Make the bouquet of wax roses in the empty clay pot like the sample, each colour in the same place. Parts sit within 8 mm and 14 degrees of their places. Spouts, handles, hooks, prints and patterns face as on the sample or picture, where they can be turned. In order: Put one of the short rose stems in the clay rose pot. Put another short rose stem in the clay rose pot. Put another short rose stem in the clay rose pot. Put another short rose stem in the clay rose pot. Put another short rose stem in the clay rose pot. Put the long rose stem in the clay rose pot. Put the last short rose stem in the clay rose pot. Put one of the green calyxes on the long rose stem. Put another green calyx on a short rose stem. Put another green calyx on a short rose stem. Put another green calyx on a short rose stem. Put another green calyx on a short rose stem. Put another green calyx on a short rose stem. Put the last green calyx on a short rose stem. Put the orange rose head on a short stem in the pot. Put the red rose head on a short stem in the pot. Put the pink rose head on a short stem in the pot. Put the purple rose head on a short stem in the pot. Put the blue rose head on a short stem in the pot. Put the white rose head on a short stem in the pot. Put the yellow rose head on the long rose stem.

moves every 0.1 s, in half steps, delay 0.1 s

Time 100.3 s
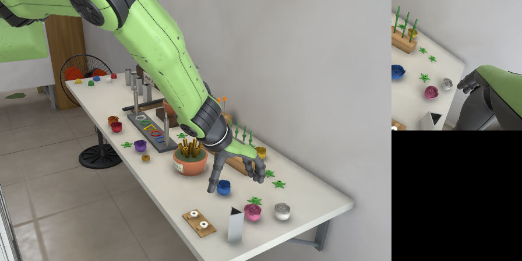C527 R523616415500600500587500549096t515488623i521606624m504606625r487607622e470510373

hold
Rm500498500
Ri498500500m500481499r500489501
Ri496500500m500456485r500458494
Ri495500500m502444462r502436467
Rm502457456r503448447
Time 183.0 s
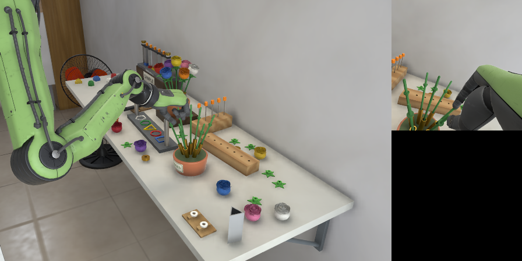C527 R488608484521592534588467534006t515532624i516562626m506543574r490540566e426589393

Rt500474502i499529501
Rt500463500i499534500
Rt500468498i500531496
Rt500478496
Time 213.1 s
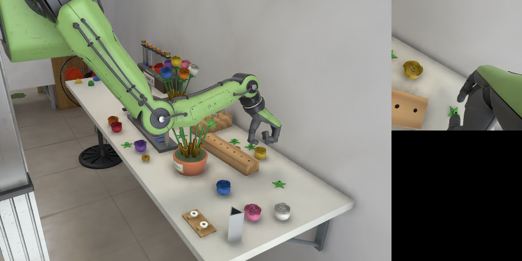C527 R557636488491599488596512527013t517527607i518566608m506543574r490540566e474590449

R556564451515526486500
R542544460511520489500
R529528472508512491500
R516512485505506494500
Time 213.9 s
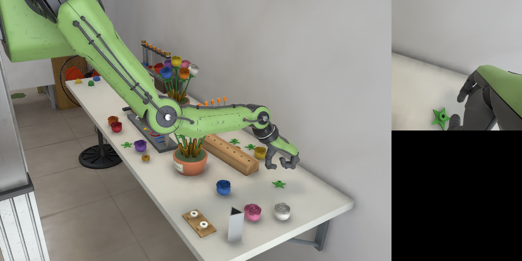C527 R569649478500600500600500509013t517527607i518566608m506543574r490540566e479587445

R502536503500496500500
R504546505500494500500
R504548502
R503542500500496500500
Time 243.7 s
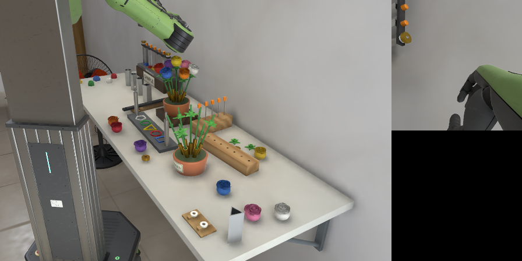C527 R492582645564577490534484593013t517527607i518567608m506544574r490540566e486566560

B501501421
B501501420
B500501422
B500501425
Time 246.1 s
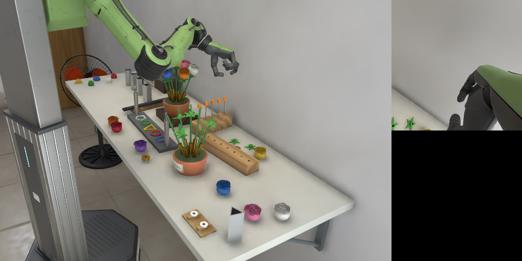C527 R535605559519586453597491523013t517527607i518567608m506544574r490540566e468575511

R546598442512548509500
R546598442513546507500
R547598443515544503500
R547598446516540501500
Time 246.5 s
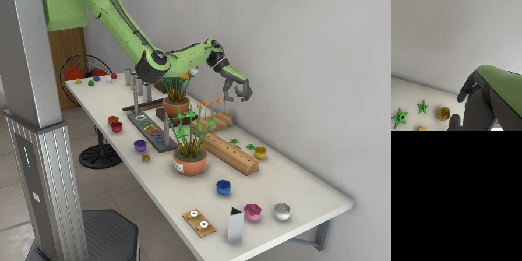C527 R543624548499591458600497491013t517527607i518567608m506544574r490540566e468578517

R546588454517532499500
R544576466518524496500
R538554478514514495500
R527534489511506494500
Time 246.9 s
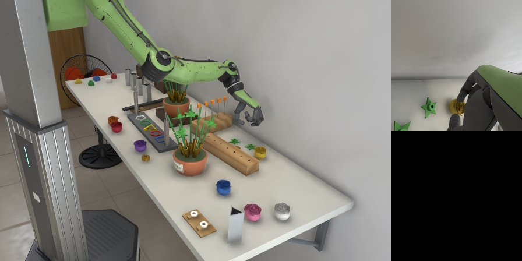C527 R554645539489595472594501465013t517527607i518567608m506544574r490540566e472579529

R515514496506502495500
hold
hold
hold
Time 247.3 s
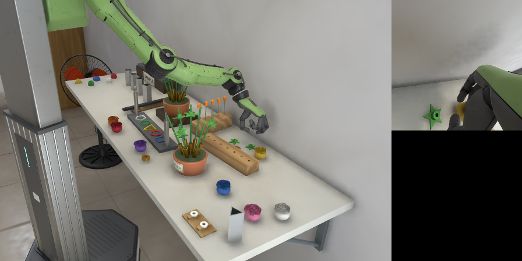C527 R556649539490597476593500464013t517527607i518567608m506544574r490540566e473579530

R501510502500492500500
R501522504500484500500
R498540501500476500500
R496552498500470500500
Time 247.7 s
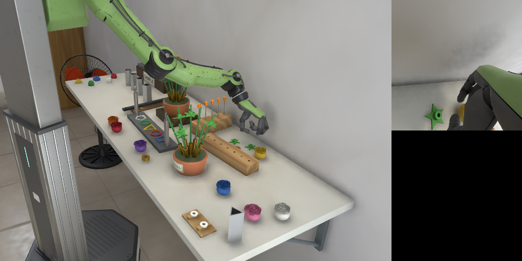C527 R557652539493597475596500472013t517527607i518567608m506544574r490540566e472580530

R497550500500472500500
R500538500502478499500
R500528500502484499500
R498522501500488500500
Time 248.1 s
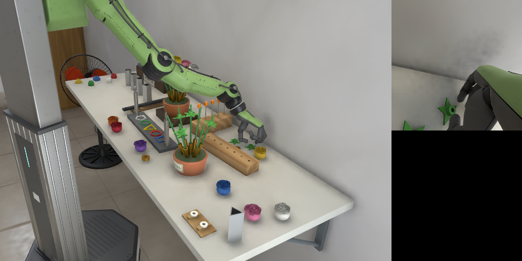C527 R557661538498597474599500490013t517527607i518567608m506544574r490540566e471581532

R498512501
hold
hold
Rt500504500i500495500
Rt500505500
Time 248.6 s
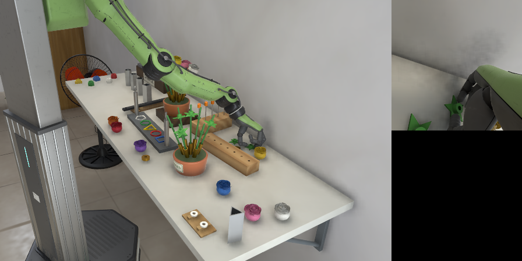C527 R556664539498597474600500494013t517527607i518567608m506544574r490540566e471581533

Ri500495500
Ri500495500
Rt500499500i501494500
Rt500499499i500498499
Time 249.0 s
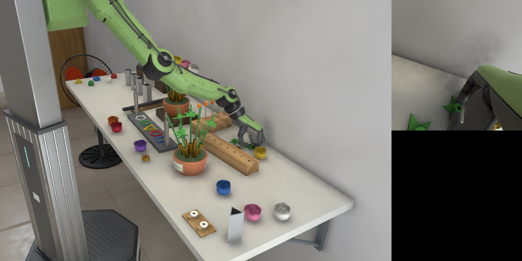C527 R556664539498597474600500494006t517531607i518562609m506544574r490540566e471581533

Rt501502497i501497497m500500498r500500498
Rt501506497i501496497m500500497r500500497
Rm500500497
R500500500t501505499i501494498m500500497r500500497
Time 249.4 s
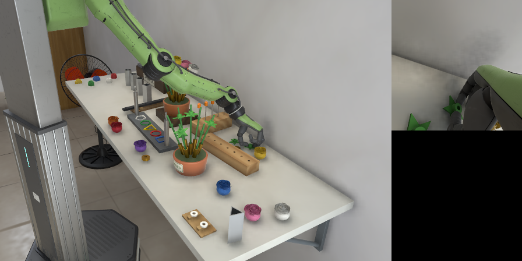C527 R556664538498597474600500494005t518532605i519559607m506544573r490540565e471581533

Rm500500497r500500497
Rt501505498i501494498m500500497
Rt500505498m500500497r500500497
R500496500m500500497
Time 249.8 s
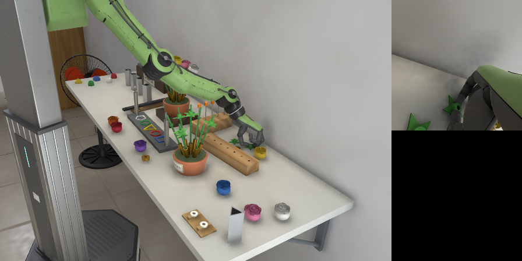C527 R556664538498597474600500494003t518533606i519558607m507544569r490540561e471581533

R500482500500510500500m500500497r500501497
R497462500499516498500
R487440500493510498500m500500497r500501498
R472426499486496495500
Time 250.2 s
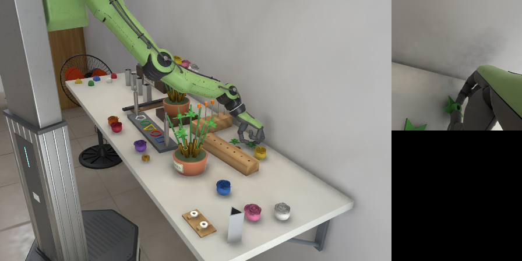C527 R556660539497597474599500488003t517533606i519558608m507544566r490541558e470581530

R463418508484476492500
R458414520481460489500m500501499r500501499
R458412538481448489500
R459414552483442488500
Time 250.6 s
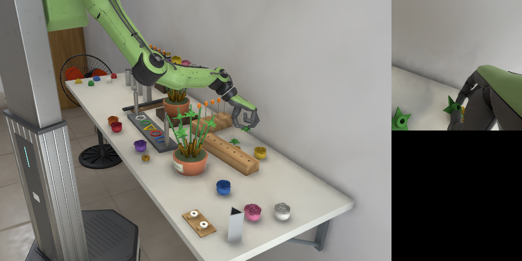C527 R548640540511592462599492508003t517533606i519558608m507544563r490542556e463576508

R458418566486440488500
R458420576489440489500
R457422584490442487500
R455426586493444488500
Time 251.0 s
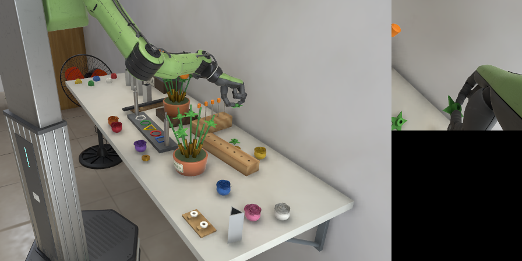C527 R542623552533587463588486545003t517533606i519558608m507545563r490542556e464568499

R448432586497452490500
R441438581500460490500
R433448567501470494500
R425460551500478497500
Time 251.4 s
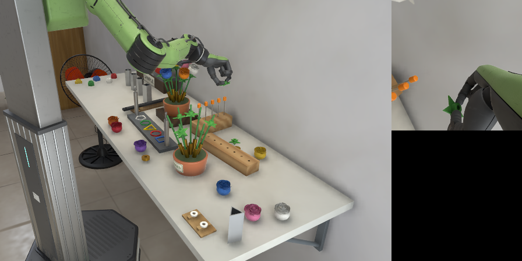C527 R530606573553582477563481576003t517533606i519558608m507545563r490542556e465563495

R433472532500484500500
R451482518497486500500
R475492507
R491498502
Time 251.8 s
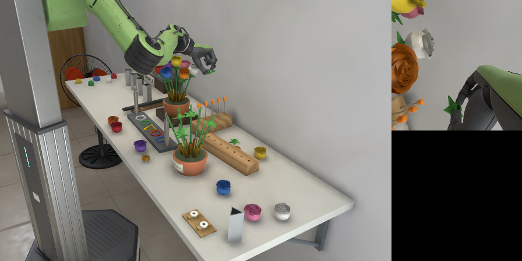C527 R518601579556581482554481582003t517533606i519558608m507545563r490542556e464564495

R500502500501500502500
hold
R500500500
hold
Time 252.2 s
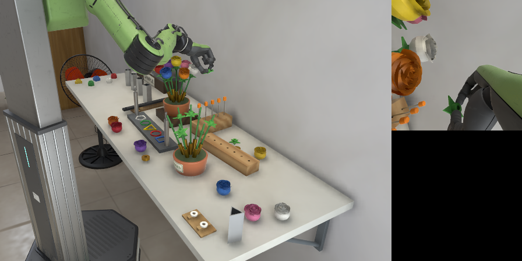C527 R517601579555581483553481583003t517533606i519558608m507545563r490542556e464563494

B496500493
B488500480
R498498497 B478501464
R495496491 B470501452
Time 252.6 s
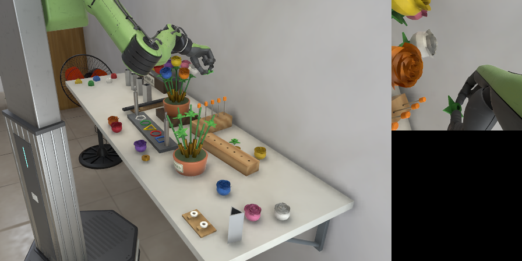C527 R517601575555581481556482581003t517533606i519558608m507545563r490542556e461563490

B463502442
R496496495 B459502435
B457503430
B457503429
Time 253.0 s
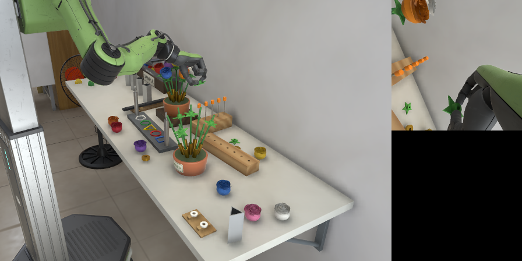C527 R505601538551581472569481570003t517533606i519558608m507545563r490542556e437562465

B458503432
B462502440
R500500503 B469502450
B477501461
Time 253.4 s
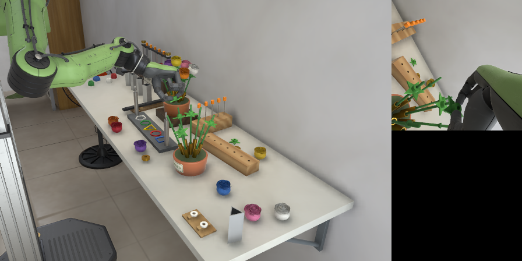C527 R481600495544581462582481553003t517533606i519558608m507545563r490542556e396562438

B486501476
R508502507
hold
hold
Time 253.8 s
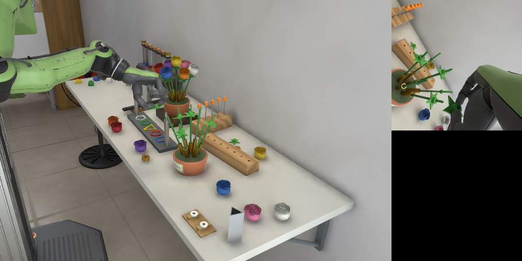C527 R474600486541581459585481549003t517533606i519558608m507545563r490542556e389563435

hold
hold
hold
Rt501505497r500501500
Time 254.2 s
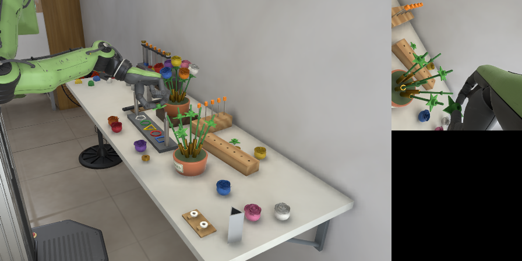C527 R475601486541581459585481549003t517533606i519558608m507545563r490542556e388563435

hold
hold
hold
R504506518509498498500
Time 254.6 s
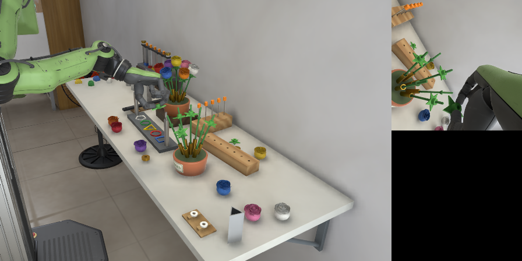C527 R475601486541581459585481548003t518533606i519559608m507545563r490543556e388563435

R508516539518496496500
R513524559522496496500
R513528569526494495500
R513528553522494496500
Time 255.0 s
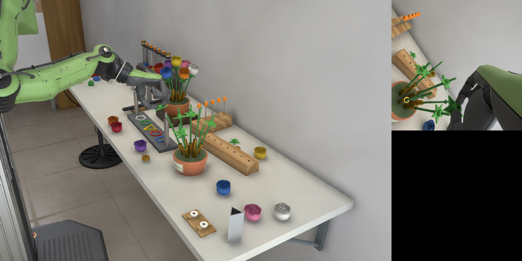C527 R477605495544585471584473548003t518533606i519559608m507545563r490543556e383578446

R512526531513496497500
R507518512
hold
hold
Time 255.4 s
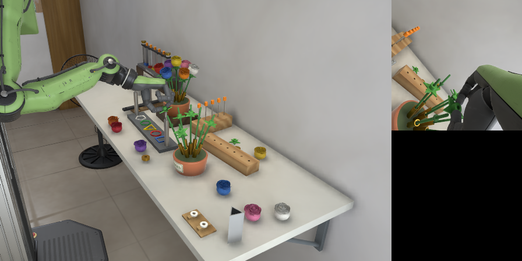C527 R479610502546586479582468547003t518533606i519559608m507545563r490543556e381583452

hold
R500504497503500500500
R502508493507500499500
R503510490
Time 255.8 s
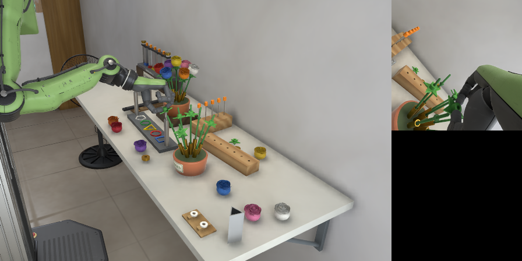C527 R479610501546587481582466546003t518533606i519559608m507545563r490543556e381582450

R504512492504500499500
hold
hold
hold
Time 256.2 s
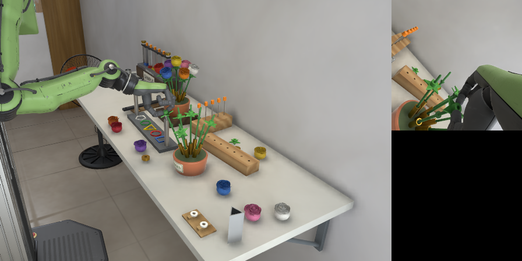C527 R479612500546587483582465546003t518533606i519559608m507545563r490543556e381581449

R500500500
R503504500499498498500
R503508500
R504508502
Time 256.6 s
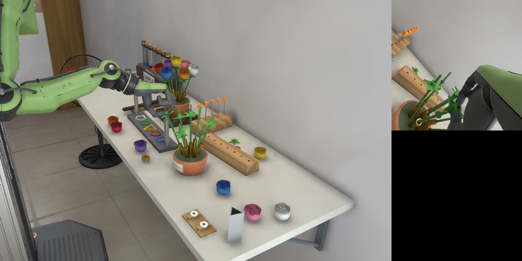C527 R480613500547587483581465546003t518533606i519559608m507545563r490543556e381581449

R504508502
R503510500500498500500
R503510500
R503510500
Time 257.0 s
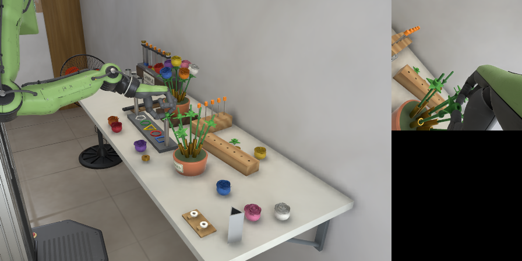C527 R480615500547587483581465547003t518533606i519559608m507545563r490543556e381582450

R504508502500500500500
R504510502
R504510499
R504508499
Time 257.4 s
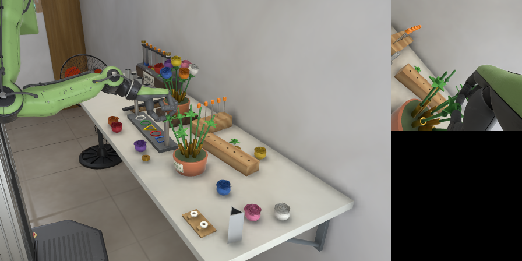C527 R481617501547587483581465547003t518533606i519559608m507545563r490543556e380584452

R503508500
R504510502
R504510502
R504508502
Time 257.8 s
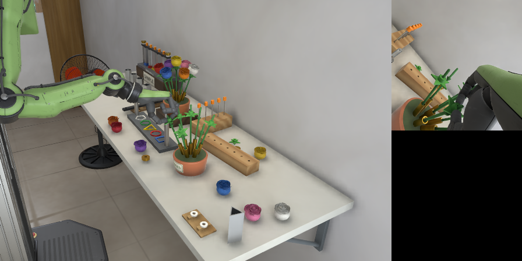C527 R482619501547587483581465547003t518533606i519559608m507545563r490543556e380585454

R504508499
R504510499
R503510500
R501506502
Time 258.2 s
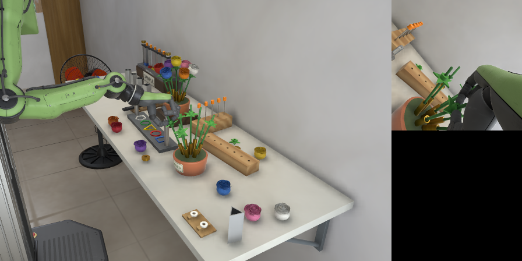C527 R483621500547587483581465547003t518533606i519559608m507545563r490543556e380586455

hold
hold
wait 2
Rt500503498i500496498
Rt500501500i500499500
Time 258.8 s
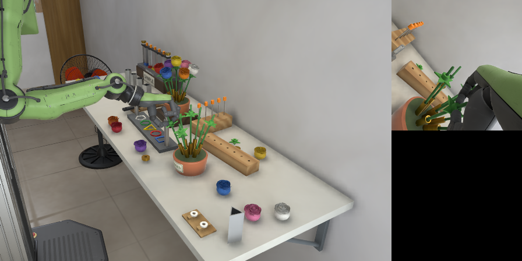C527 R483621501547587483581465547003t518533606i519559608m507545563r490543556e380587456

Rt500499500i500501500
Rt500497501i500502500
Rt500496501i500503500
Rt500494500i500506499m500500502r500499501
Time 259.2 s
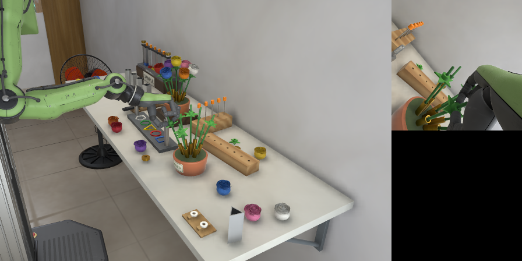C527 R483621501547587483581465547007t518531607i518561608m507545563r490543556e380587456

Ri499505500m500500503r500499505
Rt499497499m500499509r500497507
Rt499501499m500500507r500498507
Rm500500506r500499505
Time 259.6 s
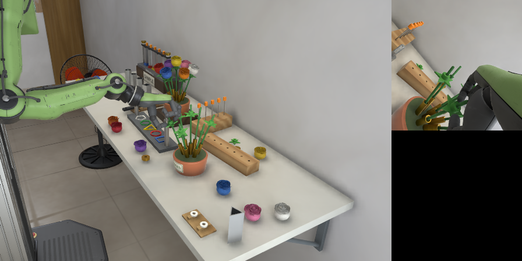C527 R483621501547587483581465547014t517526606i517566608m507544570r490540563e380587456

Rt500501500m500500504r500500503
hold
hold
hold
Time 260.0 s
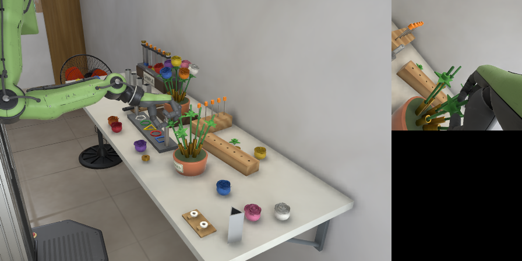C527 R483621501547587483581465547012t517528606i517566608m507544574r490540565e380587456

hold
R493478501
R486456501i500501500
R480444503500502500500
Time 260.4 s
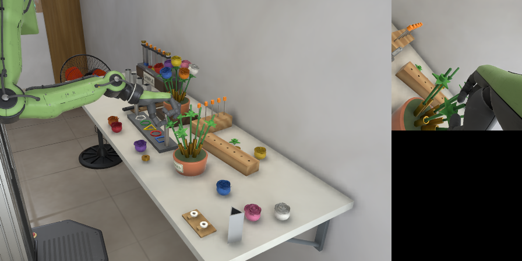C527 R482617501547587483581465547013t517527606i517566608m507544574r490540566e380584453

R480440513
R498448550498498494500
R524464586497492490500
R544486608493486491500
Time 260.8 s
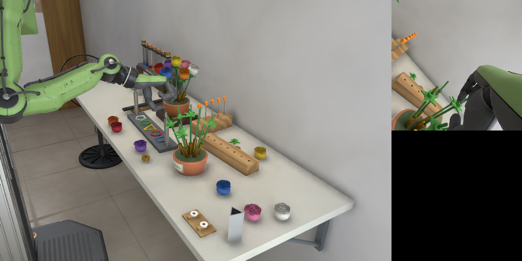C527 R482606510551585484579462549013t517527606i517567608m507544574r490540566e382590461

R550506613485482494500
R548534607478478502500
R540558600476476508500
R528574595475474514500
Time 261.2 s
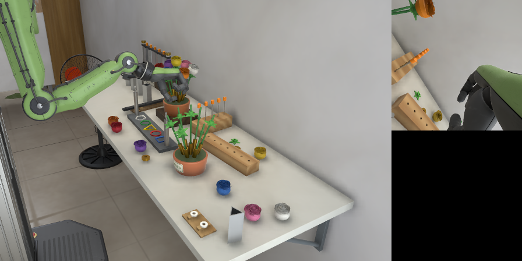C527 R491611530553582480571469562013t517527606i517567608m507544574r490540566e387600487

R519584592475474517500
R506590589479474519500
R497592584481474518500
R491592570484476515500
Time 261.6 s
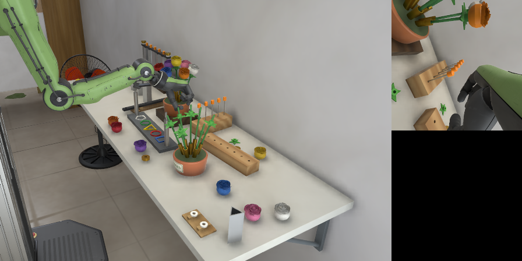C527 R494629549547585476560489579013t517527606i517567608m507544574r490540566e392600510

R489586554490482513500
R491568535495490509500
R494550518
R498526507500498500500
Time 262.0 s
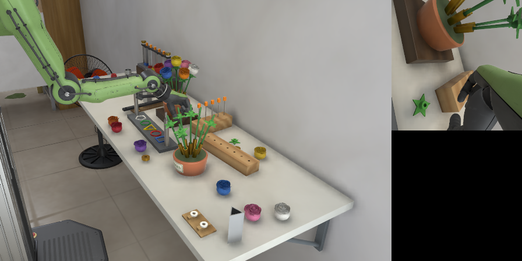C527 R492647559543587474551500586013t517527606i517567608m507544574r490540566e395598520

hold
hold
hold
R494516505
R489534509498498501500
